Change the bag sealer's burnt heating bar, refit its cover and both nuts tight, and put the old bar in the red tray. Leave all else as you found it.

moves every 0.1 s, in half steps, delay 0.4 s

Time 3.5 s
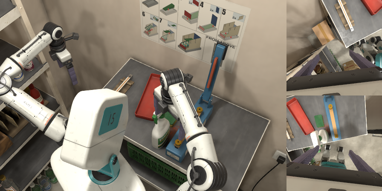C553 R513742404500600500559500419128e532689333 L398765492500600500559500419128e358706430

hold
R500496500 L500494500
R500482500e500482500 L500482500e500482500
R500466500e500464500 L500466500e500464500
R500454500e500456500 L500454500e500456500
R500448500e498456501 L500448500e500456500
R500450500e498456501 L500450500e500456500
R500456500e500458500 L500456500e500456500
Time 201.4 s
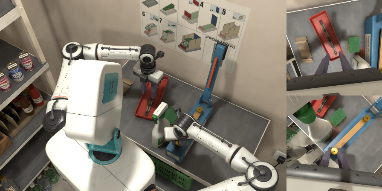C553 R524787410499597525600500503027e574710338 L494780471500600500583500444040e419715475

R499500498501554502500
R500500500500542500500
R498500501498518501500
hold
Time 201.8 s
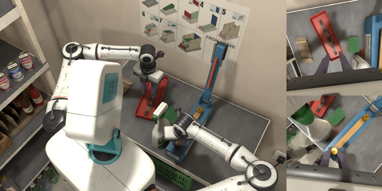C553 R524787410500597525600500501026e574710338 L494780471500600500583500444040e419714475

hold
R498500501501502502513
hold
hold
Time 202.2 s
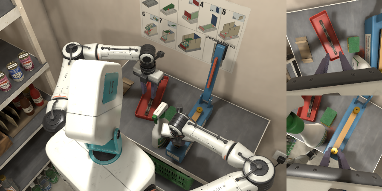C553 R524787410506597524597500477027e573709342 L494780471500600500583500444040e419714475

hold
R500500500
hold
R502490499
R500472500
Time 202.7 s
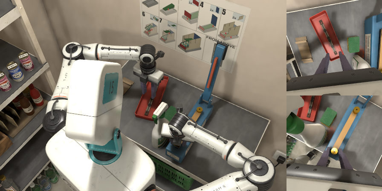C553 R524787410505597525597500477040e573709342 L494780471500600500583500444040e419715475

R506448495497500500500
R516428488496500501500e499460471
R533420474494500502530
R552426460487500502500
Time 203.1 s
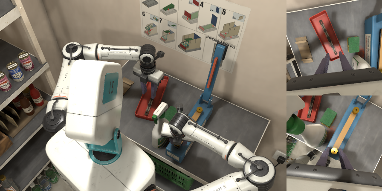C553 R524784410505597525597501477040e573708341 L494780471500600500583500444040e419715475

R562436453485500503500
R560444457485500503500
R549456465487500502500
R532472477491500501500
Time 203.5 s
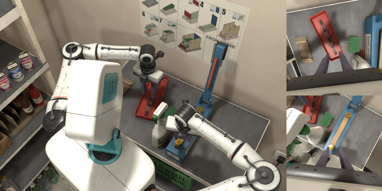C553 R531767404504598519597500477040e574701332 L494780471500600500583500444040e419715475

R518484487
hold
hold
hold
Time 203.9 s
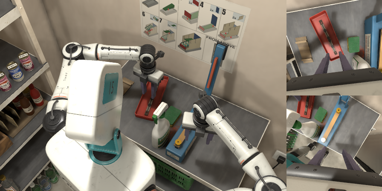C553 R542758397502599511597501477070e575700323 L494780471500600500583500444040e419715475

hold
hold
hold
hold
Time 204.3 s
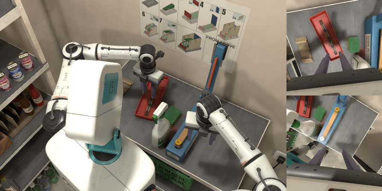C553 R542757396502599510597501477070e575700323 L494780471500600500583500444040e419715475

hold
hold
hold
hold
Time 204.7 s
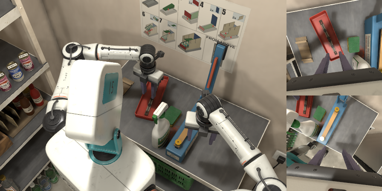C553 R542757396502599510597500477070e575699323 L494780471500600500583500444040e419715475

hold
hold
hold
hold
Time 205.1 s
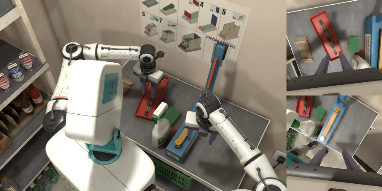C553 R542757396502599510597500477070e575699323 L494780471500600500583500444040e419715475

done
